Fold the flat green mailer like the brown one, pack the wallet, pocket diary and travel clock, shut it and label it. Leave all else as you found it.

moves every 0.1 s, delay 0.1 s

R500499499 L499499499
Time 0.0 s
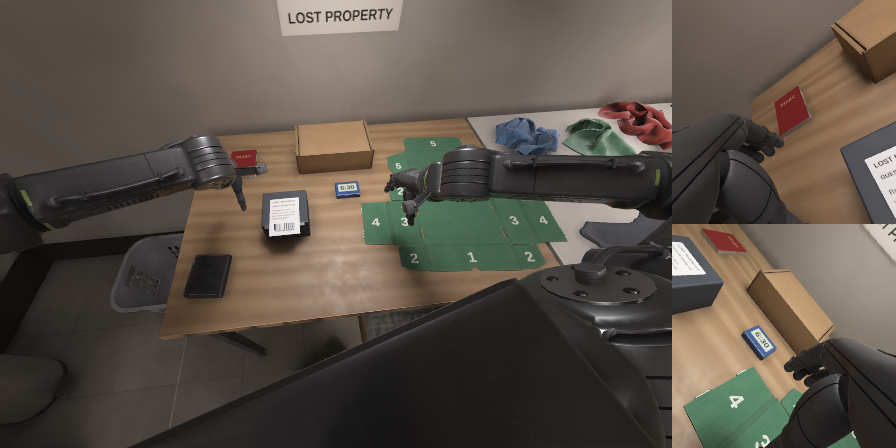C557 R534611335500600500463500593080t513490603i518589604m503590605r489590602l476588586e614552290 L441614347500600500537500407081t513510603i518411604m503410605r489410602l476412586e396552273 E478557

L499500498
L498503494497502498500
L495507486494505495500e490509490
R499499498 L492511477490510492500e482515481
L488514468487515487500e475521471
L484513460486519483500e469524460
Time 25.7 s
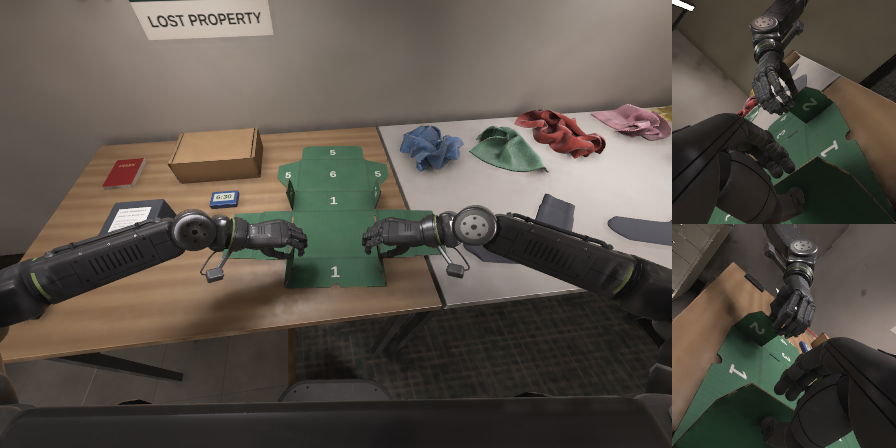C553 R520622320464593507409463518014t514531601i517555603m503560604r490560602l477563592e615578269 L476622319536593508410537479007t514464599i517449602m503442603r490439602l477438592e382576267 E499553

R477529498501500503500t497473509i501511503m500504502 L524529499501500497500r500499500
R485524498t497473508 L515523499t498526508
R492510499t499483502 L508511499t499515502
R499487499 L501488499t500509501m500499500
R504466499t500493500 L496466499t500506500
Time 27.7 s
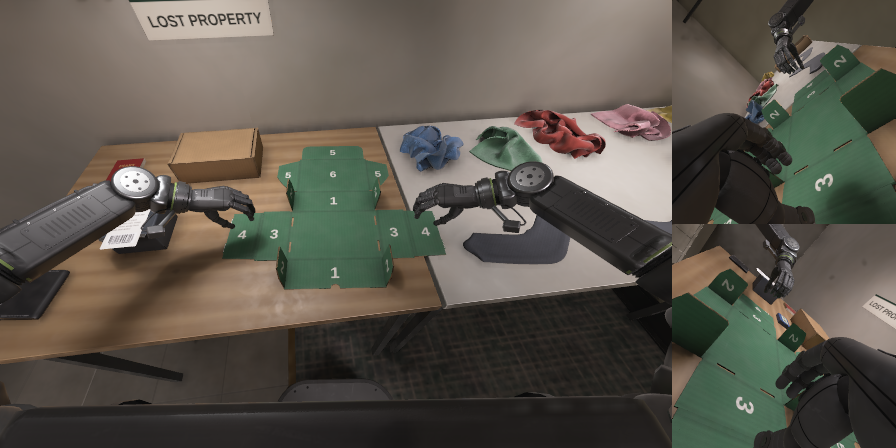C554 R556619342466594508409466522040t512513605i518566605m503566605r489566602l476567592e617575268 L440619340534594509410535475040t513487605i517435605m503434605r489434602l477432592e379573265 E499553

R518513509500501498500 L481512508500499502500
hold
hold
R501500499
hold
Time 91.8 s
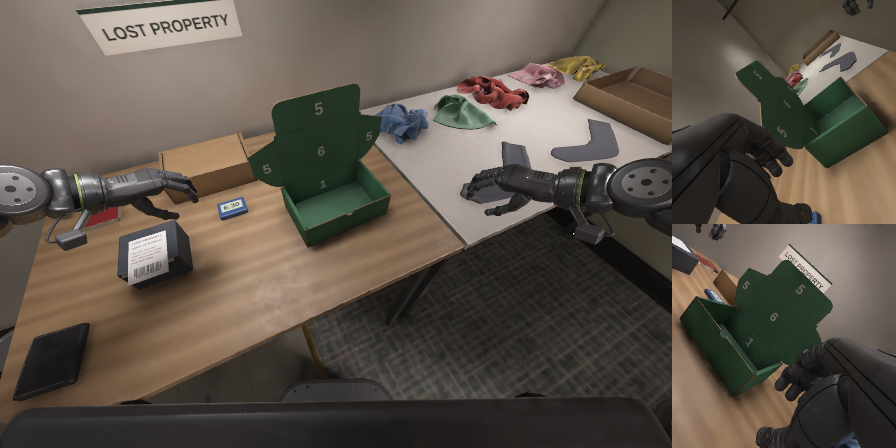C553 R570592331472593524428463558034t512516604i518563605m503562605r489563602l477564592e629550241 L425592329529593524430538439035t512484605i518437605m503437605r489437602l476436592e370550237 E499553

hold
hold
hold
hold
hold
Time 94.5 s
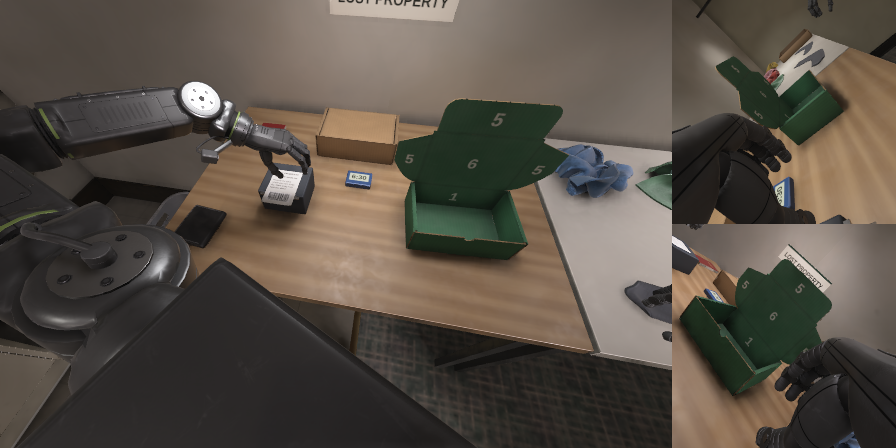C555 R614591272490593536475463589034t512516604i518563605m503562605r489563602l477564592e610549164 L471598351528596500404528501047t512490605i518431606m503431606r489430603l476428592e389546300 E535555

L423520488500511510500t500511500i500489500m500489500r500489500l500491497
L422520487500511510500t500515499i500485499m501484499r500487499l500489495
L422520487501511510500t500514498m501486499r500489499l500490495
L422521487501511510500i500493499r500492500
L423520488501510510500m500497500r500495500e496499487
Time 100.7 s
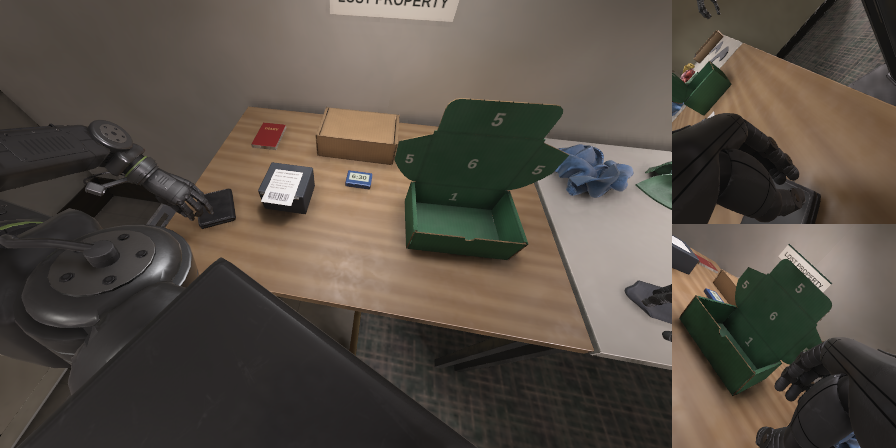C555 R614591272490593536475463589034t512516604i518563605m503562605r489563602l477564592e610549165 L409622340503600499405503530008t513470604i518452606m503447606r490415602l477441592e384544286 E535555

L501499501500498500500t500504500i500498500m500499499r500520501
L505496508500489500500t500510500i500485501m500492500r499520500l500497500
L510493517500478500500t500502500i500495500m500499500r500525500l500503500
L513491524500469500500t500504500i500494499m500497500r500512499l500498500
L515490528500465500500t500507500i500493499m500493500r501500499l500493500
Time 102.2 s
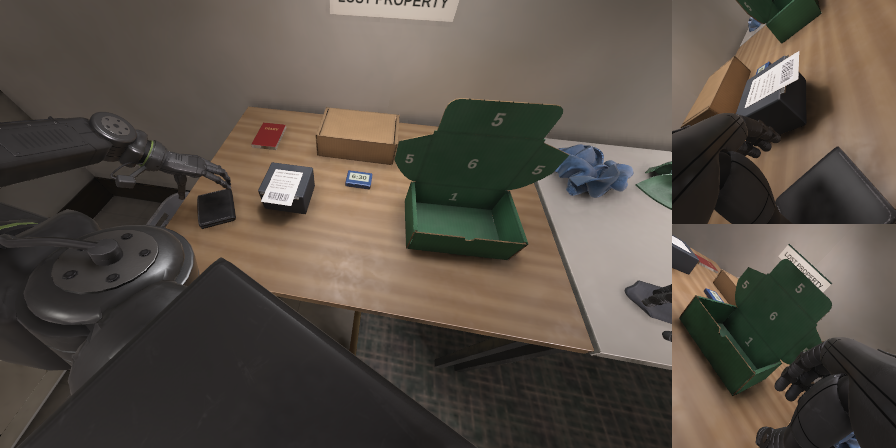C555 R614591272490593536475463589034t512516604i518563605m503562605r489563602l477564592e610549165 L417617355504600501405504469081t513519599i518403600m503402600r489403598l477406582e384542284 E535555

L500502499i500498499l499496496
L499515499500497500500
L499529499500495500500
L499538500l500499499
L500539500
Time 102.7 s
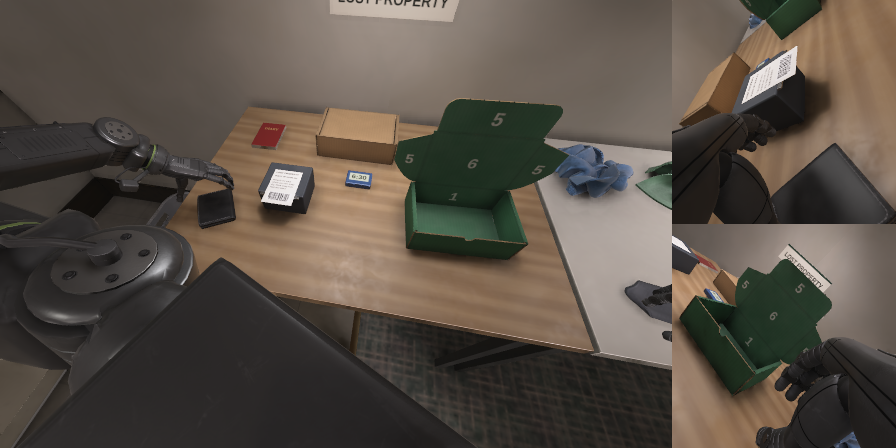C555 R614591272490593536475463589034t512516604i518563605m503562605r489563602l477564592e610549165 L417621355504600501406504467081t513524596i518398596m503398598r489397594l476401577e384543285 E535555

L499534499
L500527499500499501500
L500517499
L500509499
hold
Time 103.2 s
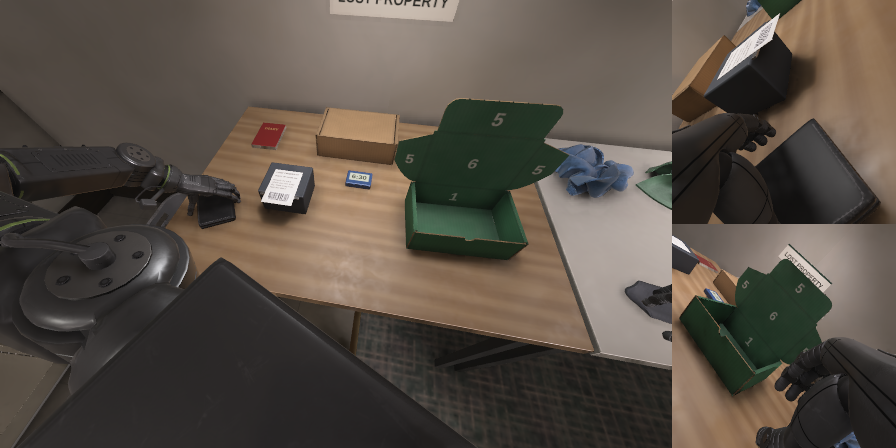C556 R614591272490593536475463589034t512516604i518563605m503562605r489563602l477564592e610549164 L417634355503600501406503465081t513524596i518398596m503398598r489397594l476401576e385547290 E535555

Lt500498501i500503502m500503502r500503502l500501502
Lt500495503i500506504m500505504r500505503l500503503
Lr500505503l500504504
Li500506503m500505503r500504503l500505504
Lt500498501i500506503m500506503r500504503l500504503
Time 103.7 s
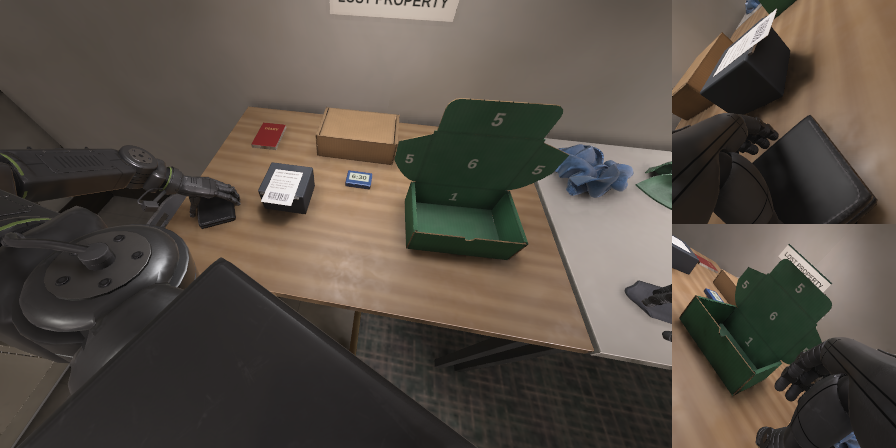C556 R614591272490593536475463589034t512516604i518563605m503562605r489563602l477564592e610549165 L417635355503600501407503465081t513520598i518403600m503402601r489401597l476404580e385548290 E535555

Lt500498501i500505503m500506503r500504503l500504503
Lt500498501m500505503r500505503l500505503
Lt500497501i500504502m500505501r500506503l500504503
Lt500496502i500500499m500505501r500506502l500504503
Lt500496502i500499499m500505500r500506501
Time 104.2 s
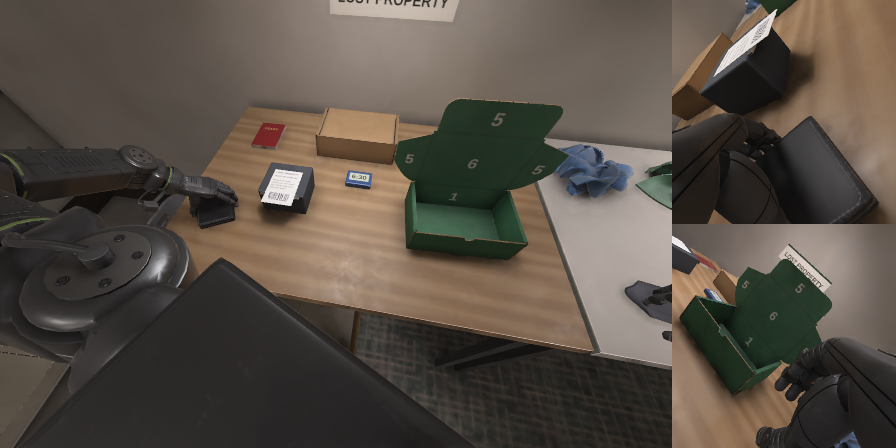C555 R614591272490593536475463589034t512516604i518563605m503562605r489563602l477564592e610549165 L417635355503600501407503465081t513516600i518409603m503410605r489408601l476411585e385548290 E535555

Lt500501499m500506500r500505500l500503502
Lt500492502i500504502m500504501r500501500l500503502
Lt500481504i500510503m500506501r500503501
Lt499471505i500514504m500507501r500504501
Lt499474504m500509501
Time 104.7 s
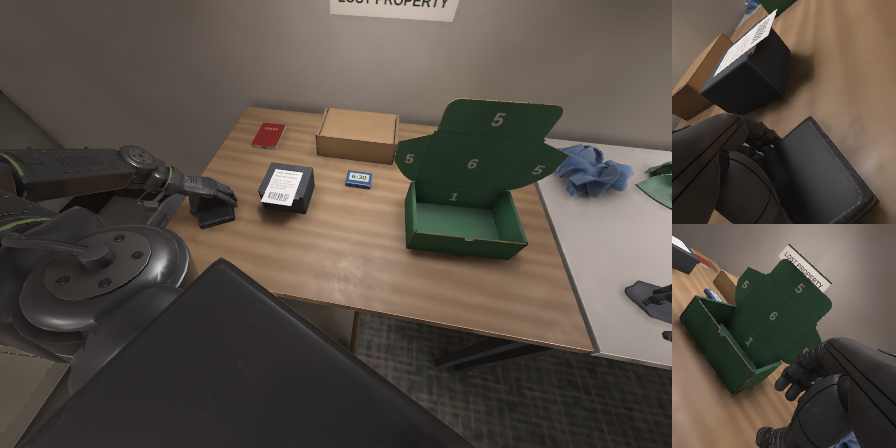C555 R614591272490593536475463589034t512516604i518563605m503562605r489563602l477564592e610549165 L417635355503600501407503465081t513513601i518411604m503413605r489412602l476415588e385548290 E535555

Li499512503m500510501
L500500499r501505501
Lm501510501
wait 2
L500496499
L500492499
L500486499
L500481499t498478503i500512503r500506501
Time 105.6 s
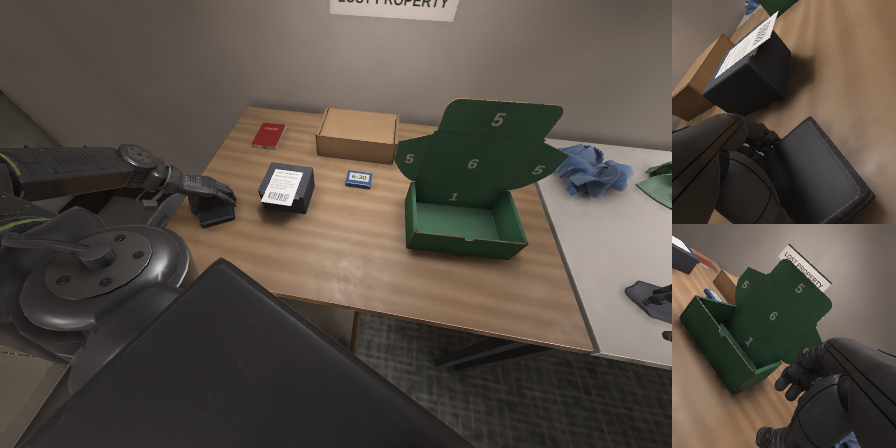C556 R614591272490593536475463589034t512516604i518563605m503562605r489563602l477564592e610549164 L417633355503600501406503465081t513510603i517412604m503413605r490412602l476416588e385547290 E535555

L502474500500502499500
L507467500499504499500
L522459501497510498500
L539453502495516498500
L555454501495519499500t498478502
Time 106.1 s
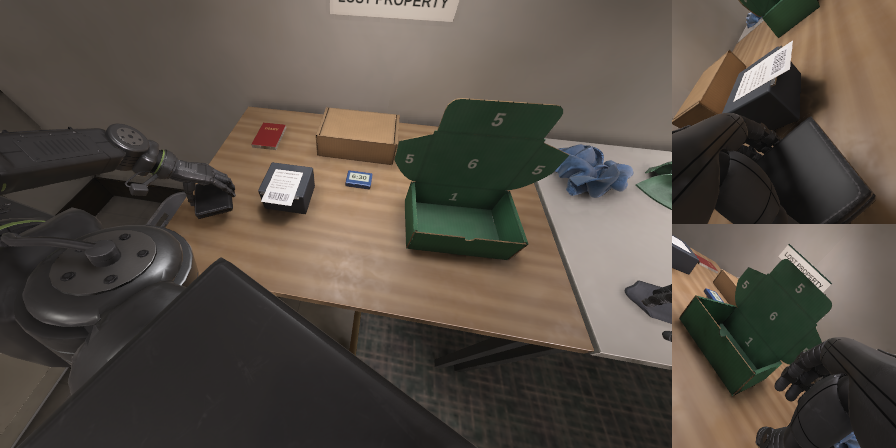C555 R614591272490593536475463589034t512516604i518563605m503562605r489563602l477564592e610549165 L421621355504600499405504471081t513510603i518411604m503413605r489412602l476416588e385544287 E535555

L564458499495519500500
L570465496496516500500
L574472494497513501500t497480502i500514504m500512501r501508502
L576479492499509501500
L578485491500507502500
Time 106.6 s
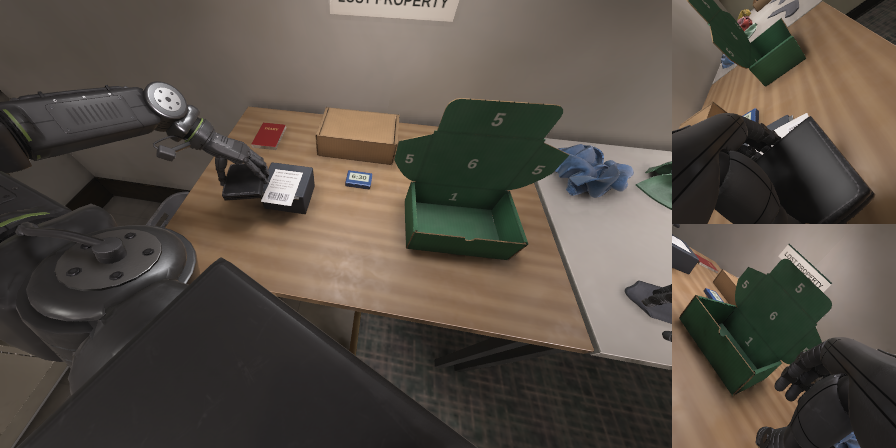C556 R614591272490593536475463589034t512516604i518563605m503562605r489563602l477564592e610549164 L444608355503600492400502491081t513509603i518410604m503412605r489411602l476416588e388543296 E535555

L579489489501505502500
L579493488502503502500t496481502i499517504r501507502
L579496488503502501500
L579499488503501501500
L580501487503500501500
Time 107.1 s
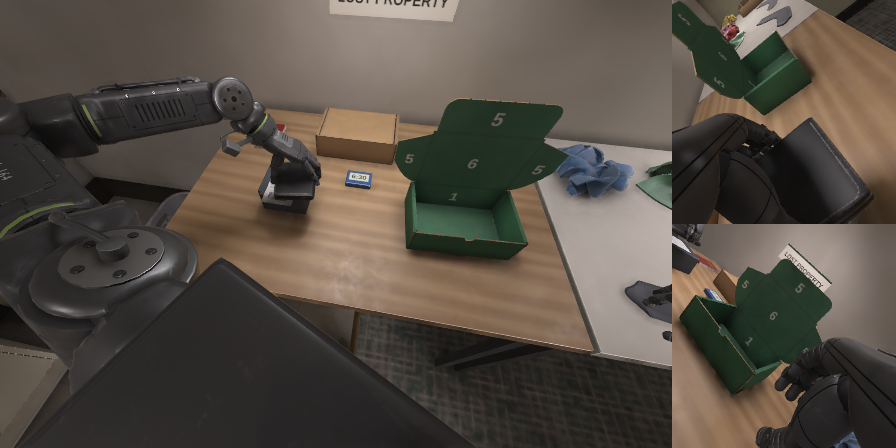C556 R614591272490593536475463589034t512516604i518563605m503562605r489563602l477564592e610549164 L475604351498600493400498499081t512510603i518410604m503412605r489412603l476416588e396548310 E535555

L580503487503500501500
L580504486503500500500e552521543
L579505486503500500500e559518541
L579505487504500500500
L579506487
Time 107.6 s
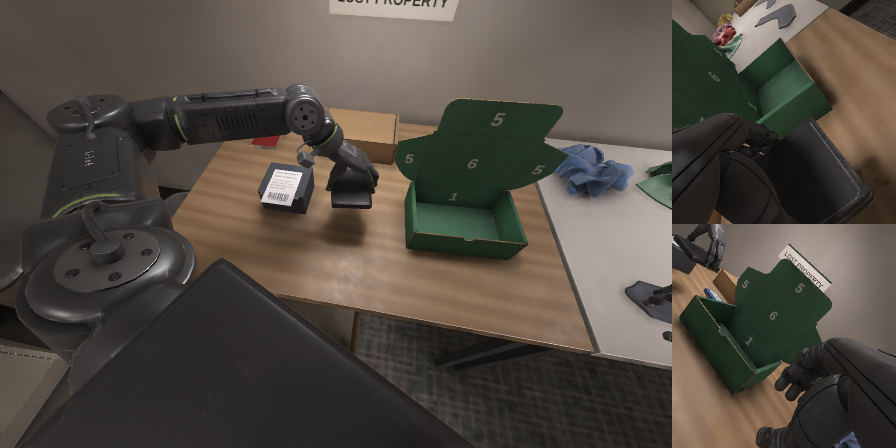C556 R614591271490593536475463589034t512516604i518563605m503562605r489563602l477564592e610549164 L510605346496600497400496499081t512510603i518410604m503412606r489412603l476416588e414557328 E535555

L579506487503501499500
L578506487503502498500t497482502i500515503m501512500
L578506487502503498500
L578505488502504497500e575510510
L578503489501506497500e575506505
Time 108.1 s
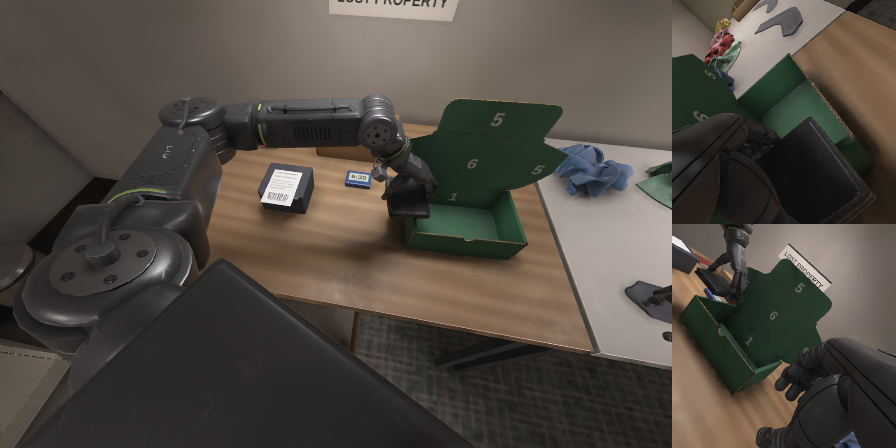C556 R614591271490593536475463589034t512516604i518563605m503562605r489563602l477564592e609549164 L541608341497600500400497501081t512510603i518411604m503412605r490412603l476416588e442564339 E535555

L577502489501507496500
L571501490500508495500
L562500492499508495500
L542499495499506496500
L522499498
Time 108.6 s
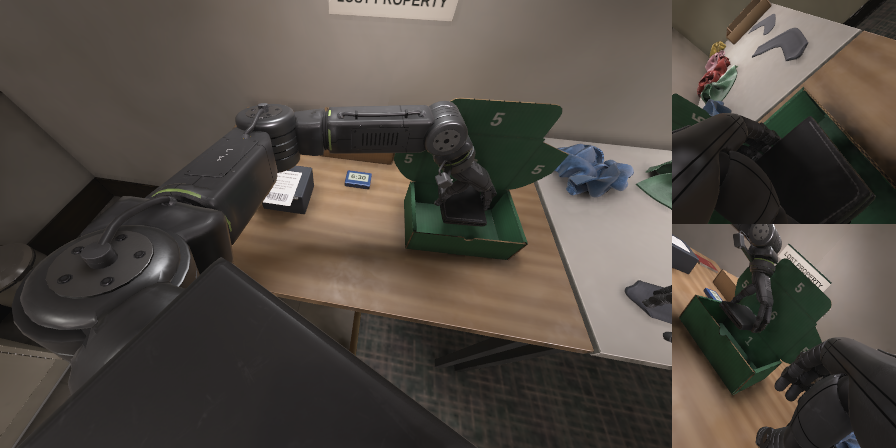C556 R614591271490593536475463589034t512516604i518563605m503562605r489563602l477564592e609549164 L568609337501600500401501510081t512510603i518411604m503412605r490412603l476416588e470566339 E535555

hold
hold
Lt498483502i499514503m501513501
hold
hold
hold
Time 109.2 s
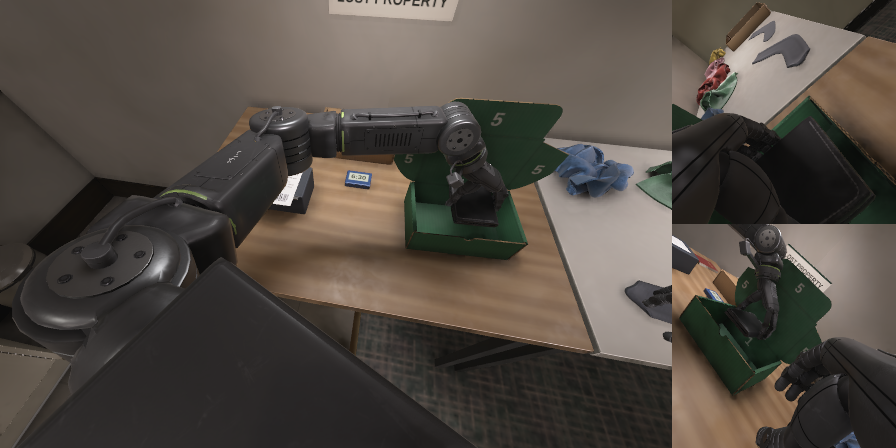C556 R614591271490593536475463589034t512516604i518563605m503562605r489563602l477564592e609549164 L574608337503600499401503513081t512510603i518411604m504412605r490412603l476416588e475567337 E535555

hold
L498499500
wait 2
L499507506
L500517511
L500530510
L500541507
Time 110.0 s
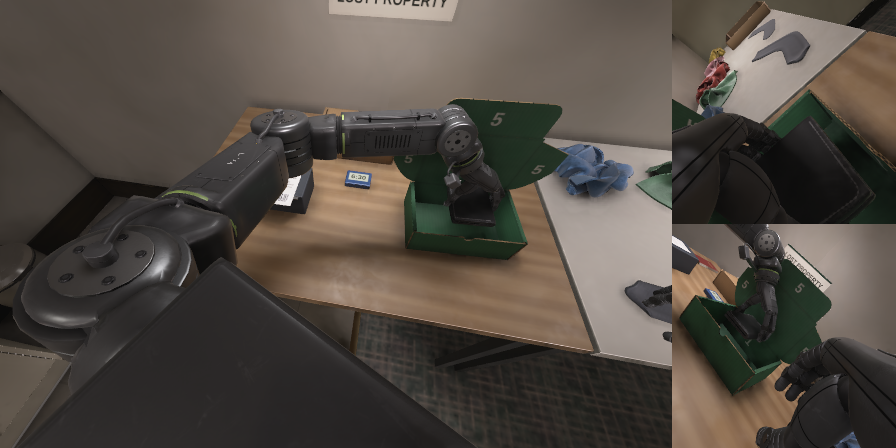C556 R614591271490593536475463589034t512516604i518563605m503562605r489563602l477564592e609549164 L574612339503600499401503513081t512510603i518411604m504412605r490412603l476416588e476568337 E535555

L499547503t498483502m500513501r499508502
L499549501e505521491
L498542499
L498532499t498488502i500511503m501510501r500505501
L498519500t499496501i500504501m500503500r500502500
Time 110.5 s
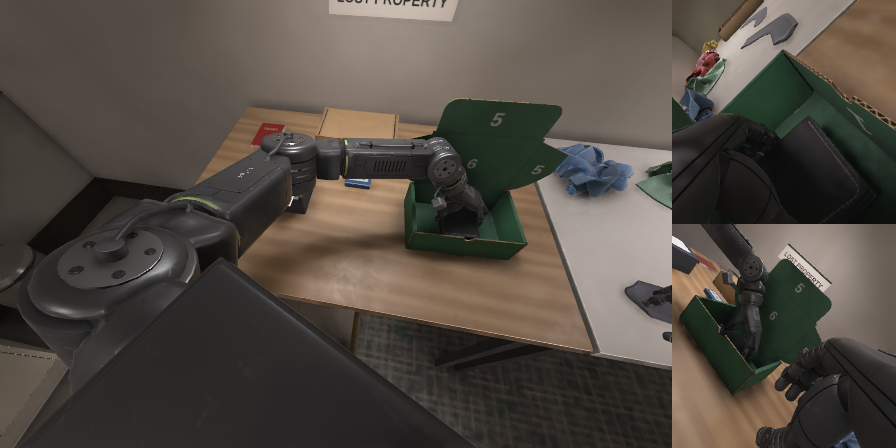C556 R614591271490593536475463589034t512516604i518563605m503562605r489563602l477564592e609549164 L575628340503600499401503513081t513510603i517411604m503412605r489412603l476416588e477576334 E535555

Lt499500500i500499500m500499500r500499500
Lt500501500i500499499m500499500r500498499l500499499
L499500499i500499499m500498500r500498499l500498499
Lt499500500i500499499m500498499r500498499l500497498
Lt500502499i500494497m500495497r500495497l500494496
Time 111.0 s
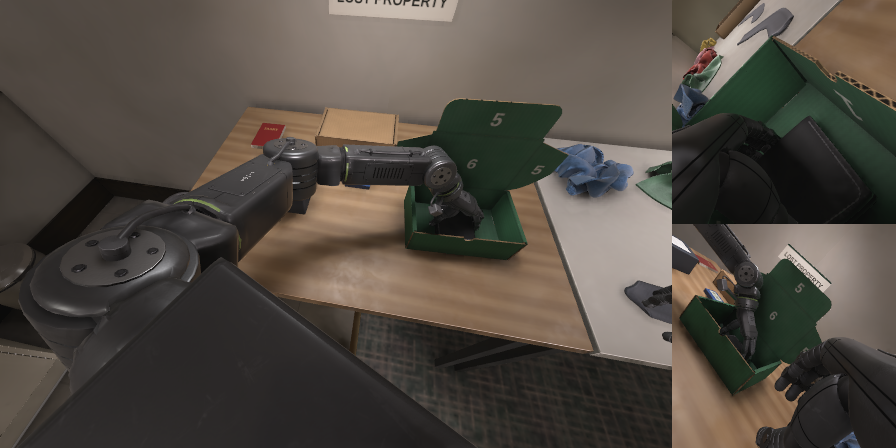C556 R614591271490593536475463589034t512516604i518563605m503562605r489563602l477564592e609549164 L574633340503600499401503513081t513515602i517408602m503409605r489409602l476414587e478578333 E535555

Lt498508495i500488492m500492494r500491495l500493495
Lt500507495i500491494m500493496l500492494
Lt500503498i500497498m501497498r500497498
Lt501499500i500502502
Li500504503
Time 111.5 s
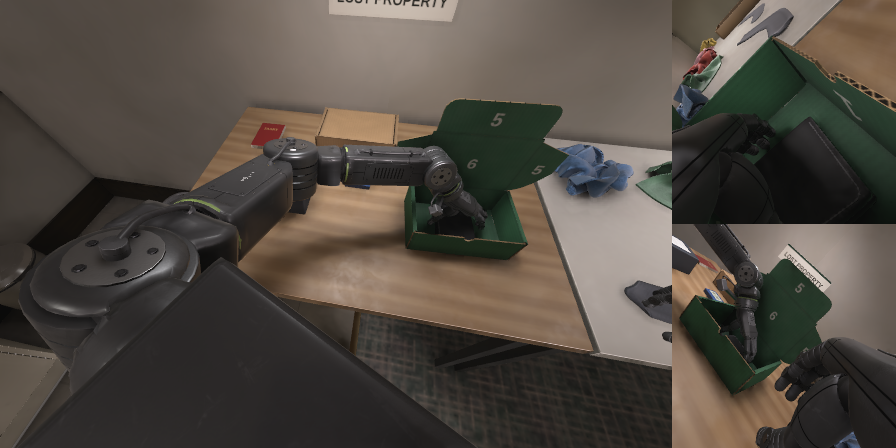C556 R614591271490593536475463589034t512516604i518563605m503562605r489563602l477564592e609549164 L574633340503600499401503513081t512521598i517399596m503402600r489401597l477408583e478578333 E535555

hold
Ll499497498
hold
Ll499497498
hold
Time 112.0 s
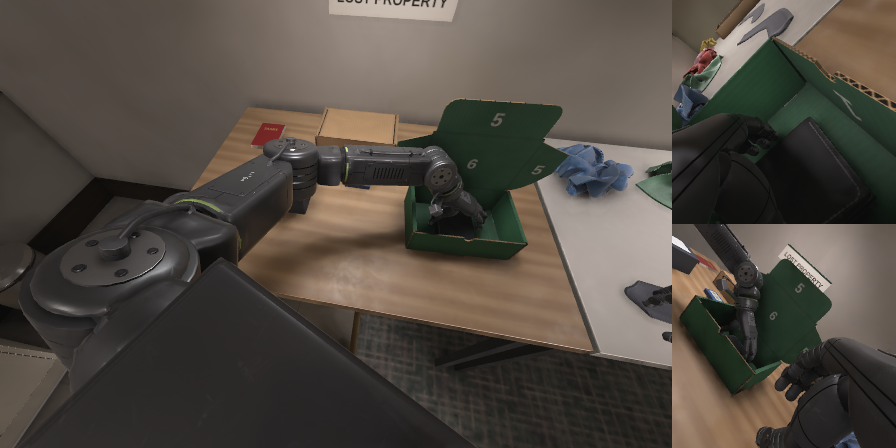C556 R614591271490593536475463589034t512516604i518563605m503562605r489563602l477564592e609549164 L574633340503600499401503513081t513519598i517402599m504402600r489402597l477406582e478578333 E535555

L499496500l500499499
L499478500
L499458500
L498443500
L495438499
L478447497502501498500e474476513
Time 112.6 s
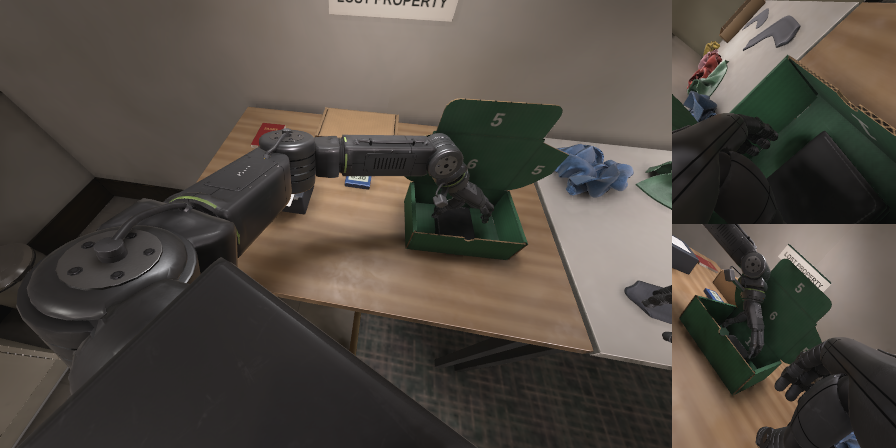C556 R614591271490593536475463589034t512516604i518563605m503562605r489563602l477564592e609549164 L574623340503600499401503513081t513519598i517402599m504402600r489402597l477406581e477574335 E535555

L457460496504502496500e452481514
L438471497504502494500
L427476499503501494500
L422479503501499494500
L421480507500496494500
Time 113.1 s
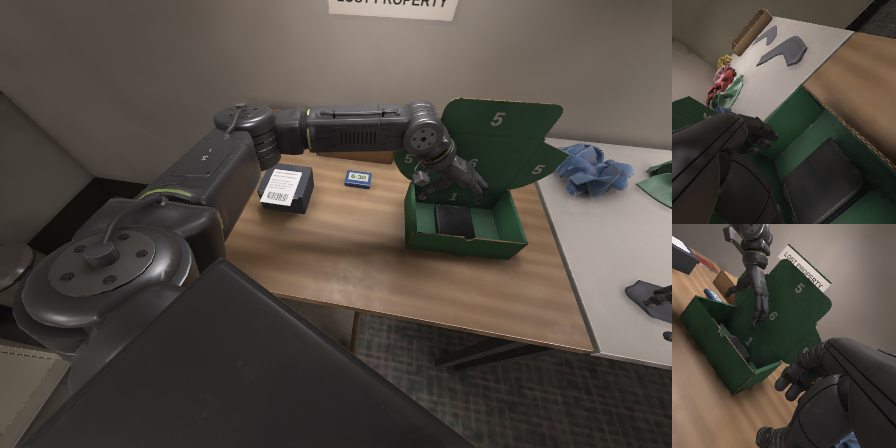C556 R614591271490593536475463589034t512516604i518563605m503562605r489563602l477564592e609549164 L559607340509600504401508515081t513519598i517402599m504402600r489402597l477406581e458567340 E535555

L422481512498494493500
L422481516496492493500
L423481520495490492500
L423481522495489491500
L422483523496489489500
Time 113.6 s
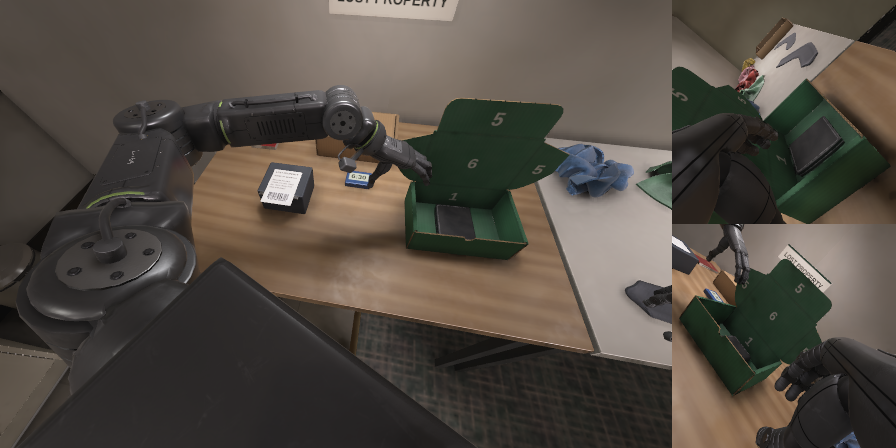C556 R614591271490593536475463589034t512516604i518563605m503562605r489563602l477564592e609549164 L532599344518598503402517508081t513519598i517402599m504402600r489402597l477406581e425562333 E535555

L423484522497489488500
L428485519498491488500
L436487515500493489500
L456491510
L475495505501498496500
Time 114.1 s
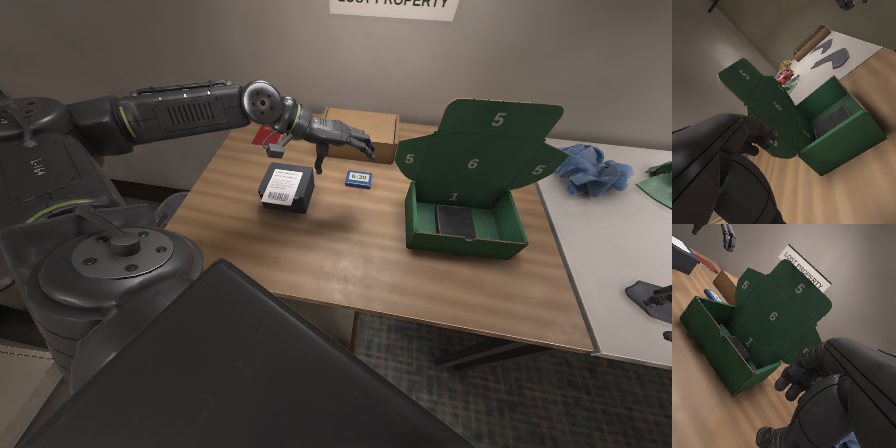C556 R614591271490593536475463589034t512516604i518563605m503562605r489563602l477564592e610549164 L501592353534594502406534493081t513519598i517402599m504402600r489402597l477406581e400552316 E535555

hold
hold
hold
hold
B500501499
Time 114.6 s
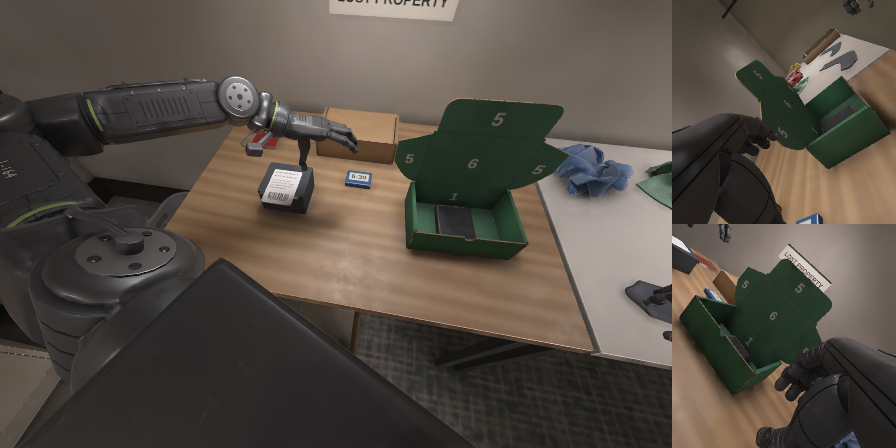C556 R614591272490593536475463589034t512516604i518563605m503562605r489563602l477564592e610549164 L495591355537593504408537491081t513519598i517402599m504402600r489402597l477406581e397548312 E535555

B499507491
B497519477
B495533461
B494544448
B494552439
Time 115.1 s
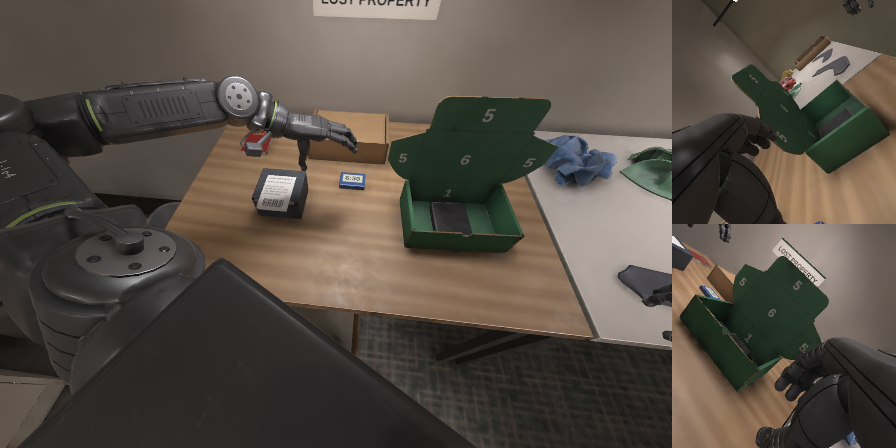C555 R613591272490593536475463589034t512516604i518563605m503562605r489563602l477564592e612549167 L494591355537593504408537491081t513519598i517402599m504402600r489402597l477406581e395548309 E535555

B494557433
B493557431
B494554434
B494548442
L501499499 B495539453
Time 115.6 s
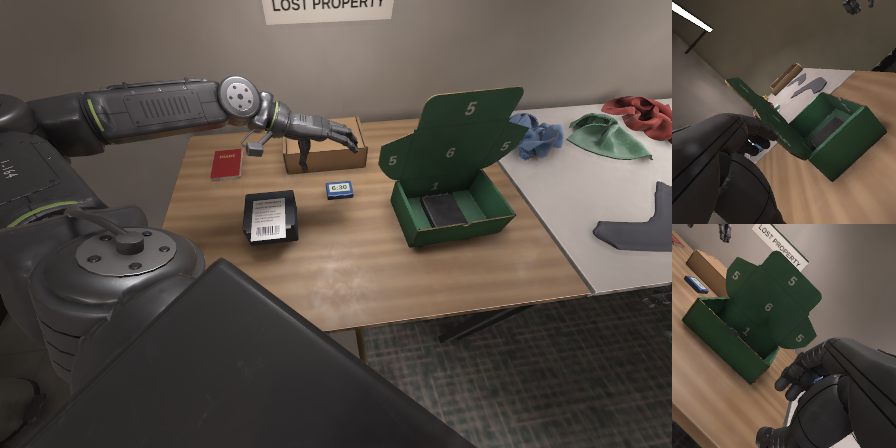C555 R615591272490593536475463589034t512516604i518563605m503562605r489563602l477564592e614549166 L495591355537593504408537491081t513519598i517402599m504402600r489402597l477406581e398548309 E535555

B496528467
B498514483
hold
hold
hold
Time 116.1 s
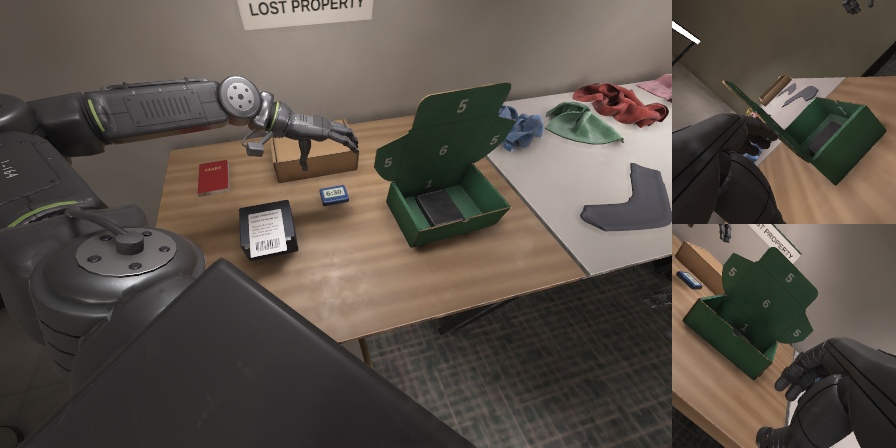C556 R615591271490593536475463589034t512516604i518563605m503562605r489563602l477564592e610549164 L496591354537593504408537491081t513519598i517402599m504402600r489402597l477406581e397548312 E535555

hold
hold
hold
hold
hold
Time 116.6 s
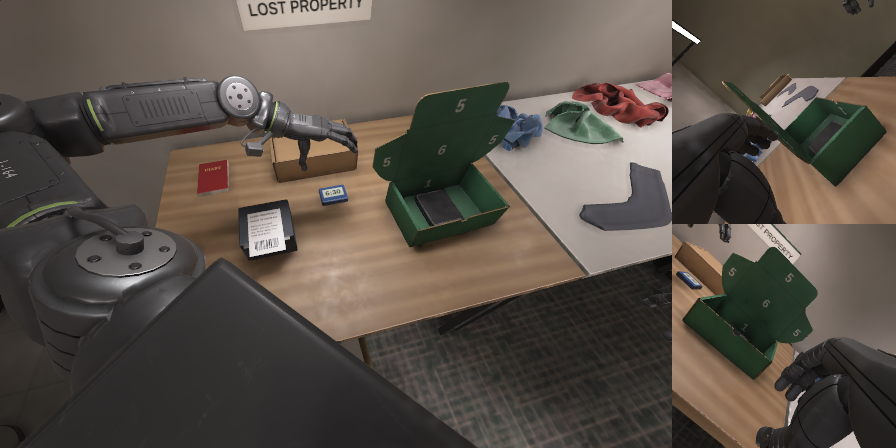C556 R614591271490593536475463589034t512516604i518563605m503562605r489563602l477564592e610549164 L495591355537593504408537491081t513519598i517402599m504402600r489402597l477406581e397548311 E535555

L476506508500499503500
L452512518499498506500
L432517525499497508500
L425519528499496509500
L423520529499496509500
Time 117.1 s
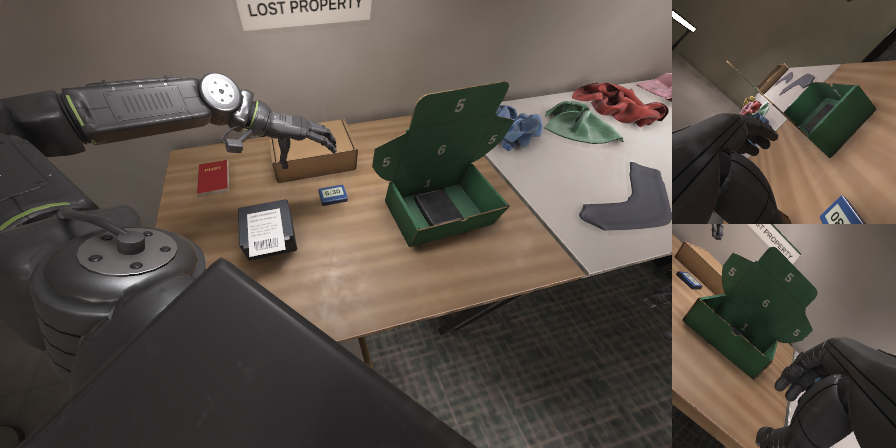C556 R614591272490593536475463589034t512516604i518563605m503562605r489563602l477564592e610549164 L484594359533594504406533489081t513519598i517402599m504402600r489402597l477406581e394546308 E535555

L423520529499496509500
L422520529499497509500
L422520529499496510500t500501500i500499500m500499500r500499499l499497498
L422521529498496510500
L422521529498496510500
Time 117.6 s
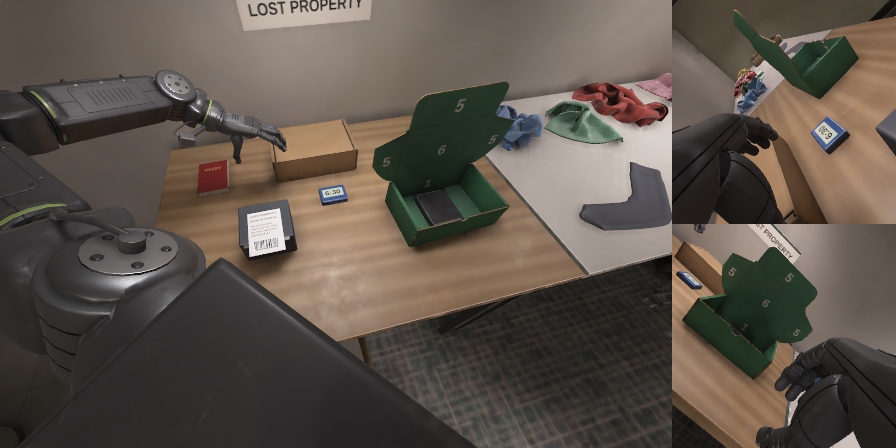C556 R614591272490593536475463589034t512516604i518563605m503562605r489563602l477564592e610549164 L450603372520598504403520484081t513520598i517401599m504402600r489401597l477405580e392543304 E535555

L422521529498496510500
L423521529498497510500
L428519526498497510500
L437517523499497509500
L457512515
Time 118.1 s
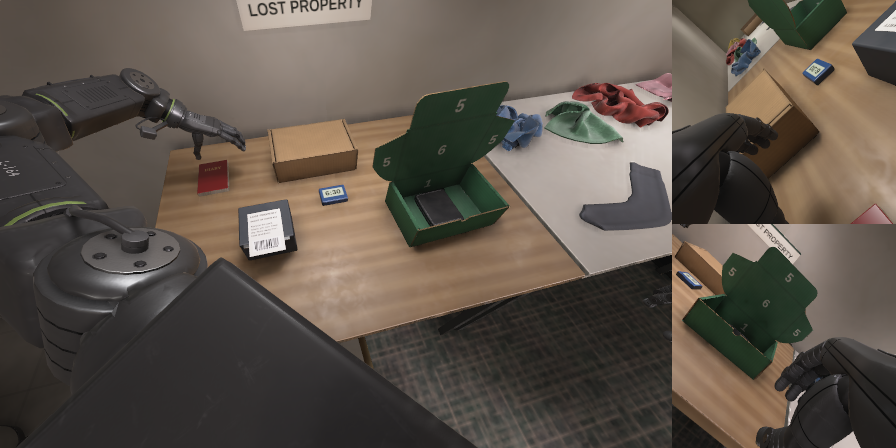C556 R614591272490593536475463589034t512516604i518563605m503562605r489563602l477564592e610549164 L420611384508600501403508479081t513520598i517401599m504401600r489401596l476403579e396548310 E535555

L476507508
hold
hold
hold
L500499499
hold
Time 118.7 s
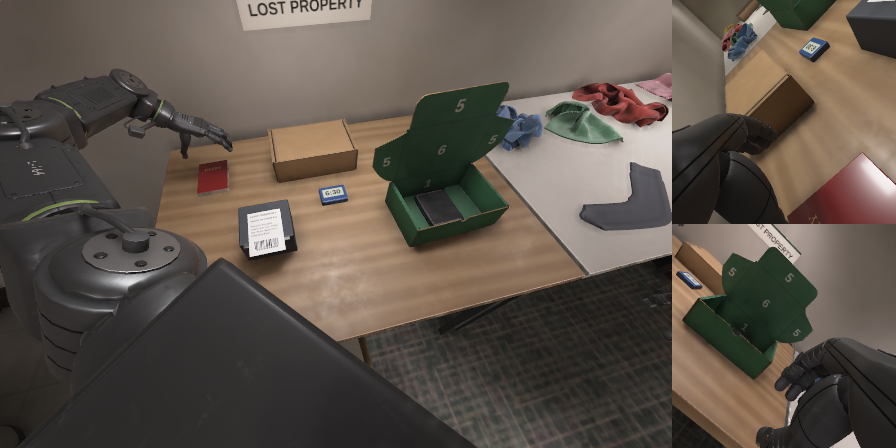C556 R614591272490593536475463589034t512516604i518563605m503562605r489563602l477564592e610549164 L411614387504600501403504477081t513520598i517401599m504401600r489401596l476403579e399552314 E535555

hold
L501499498
hold
L501499498
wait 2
L495515492500499500500
L490532486500498500500
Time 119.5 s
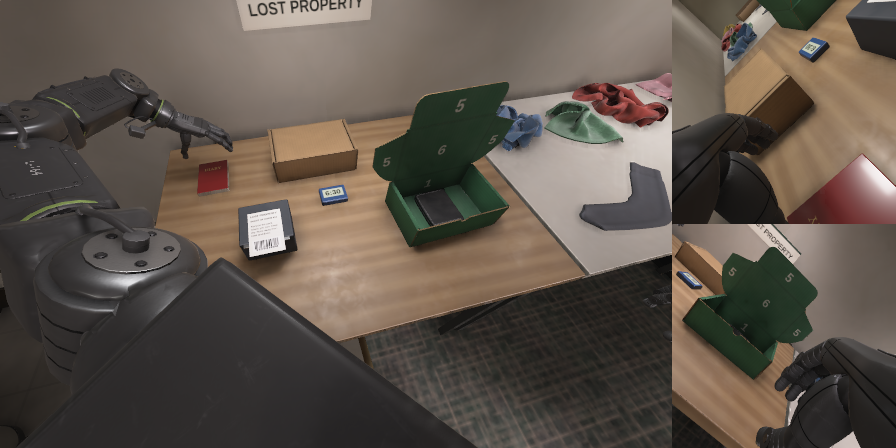C556 R614591272490593536475463589034t512516604i518563605m503562605r489563602l477564592e610549164 L411614387504600501403504477081t513520598i517401599m504401600r489401596l476403579e399552314 E535555

L489543485
L491545488
L495539493500499501500
L498532496
L499520498
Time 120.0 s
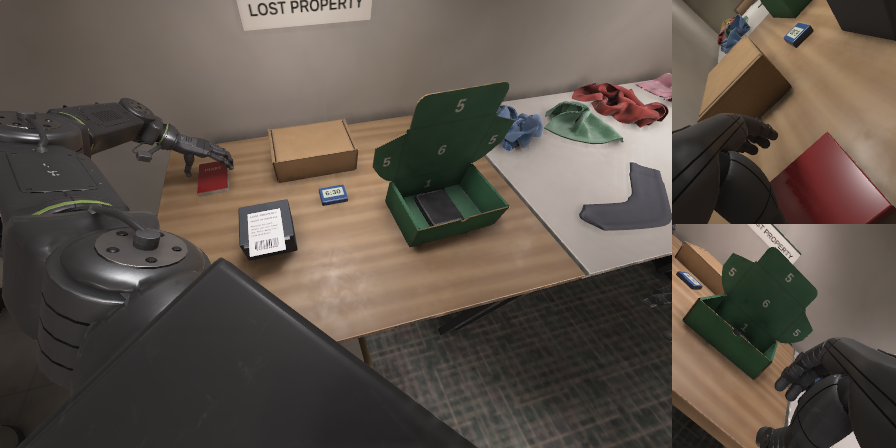C556 R614591272490593536475463589034t512516604i518563605m503562605r489563602l477564592e610549164 L408627383504600501403504476081t513520598i517401599m504401600r489401596l476403579e400555315 E535555

hold
L500503498500500500500
Lt500497502i500506503m500503502r501501501l500503502
Lt500494503i500508504m500506503r501503503l500505504
Lt500494503i500507504r500504503
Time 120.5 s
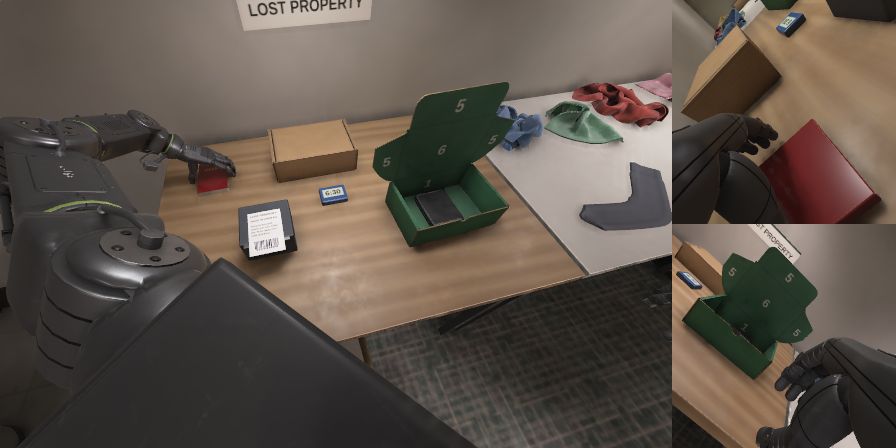C556 R614591272490593536475463589034t512516604i518563605m503562605r489563602l477564592e610549164 L408634383503600501403503475081t513520598i517401599m504401600r489401596l476404579e401558316 E535555

Lt500493503i500505503m500505503r500505503l500505504
Lt500494502i500505502m500505502r500506503l500504503
Lt500494502i500506502m500505502r500505503l500506504
Lt500501500m500505501r500505502
Lt500504499r500505501l500504502
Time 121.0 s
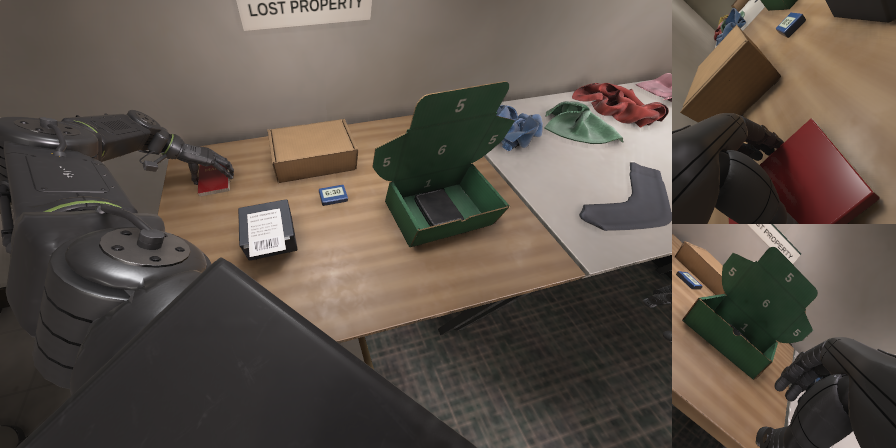C556 R614591272490593536475463589034t512516604i518563605m503562605r489563602l477564592e610549164 L408634382503600501403504475081t513511603i517412604m504410605r490407601l476411585e401558316 E535555

Lm500505500r500505500l500504502
Lt500501499m500505500r500505500
Lm500505500r500505500l500498499
Lt500498500m499500500r500505500l500498499
Lt500484505i500506501m500502500r500505500l500503501
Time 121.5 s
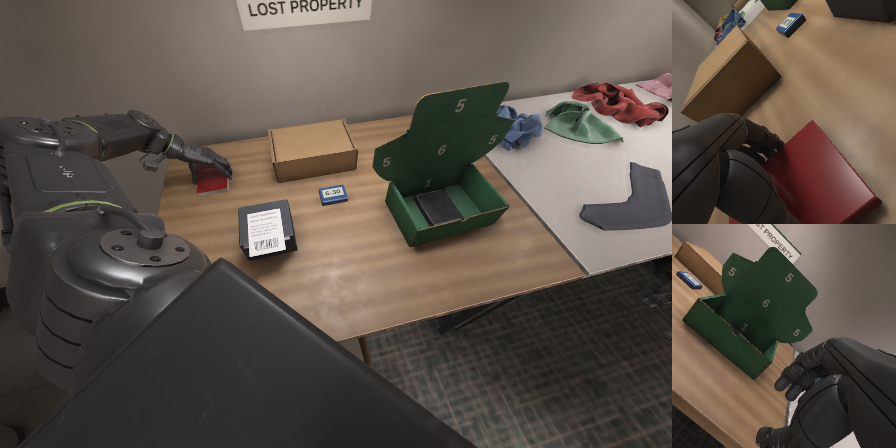C556 R614591272490593536475463589034t512516604i518563605m503562605r489563602l477564592e610549164 L408634382503600501403504475081t512515601i517414605m504416605r490415602l476417588e401558316 E535555

Lt500472506i500513502m500506500r500503500l500505502
Lt500464505i500517502m500509500r500505501
L500496499m500510500r500507501
L500491499t500468503
L500482499
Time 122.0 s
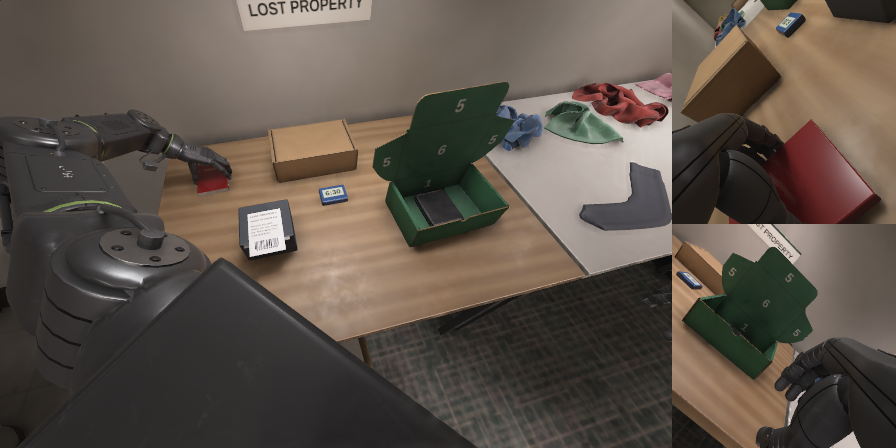C556 R614591272490593536475463589034t512516604i518563605m503562605r489563602l477564592e610549164 L408633382503600501403503475081t513510603i517416606m503417605r489417602l476420589e401558316 E535555

L500474499t500469503i500517502
L500469499
L500468499
L500476499
hold
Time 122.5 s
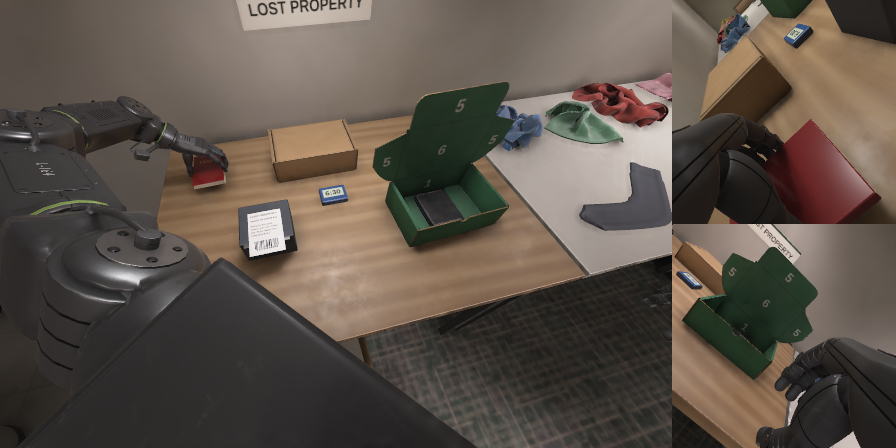C556 R614591272490593536475463589034t512516604i518563605m503562605r489563602l477564592e610549164 L408625382503600501403503475081t513510603i517417606m503417605r489417602l476420589e398553313 E535555

Lt498470503r501507501
hold
hold
L521487488499503500500
L542477476498506500500
